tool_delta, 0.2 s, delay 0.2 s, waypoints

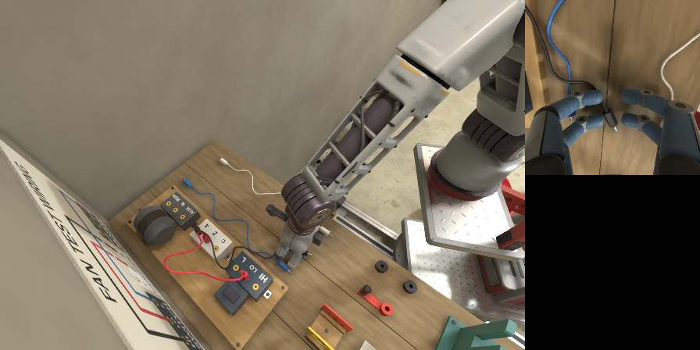R 56 649 244, -3 100 3, 56 -1 83, 23, tips 18 -19 131, 18 20 131, -18 20 131, -18 -20 131. Base. Camera 655, -4 80 60, 100 5 0

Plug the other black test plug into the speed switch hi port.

R500506512500500499499i500501499m500499500r500499500 B500500500
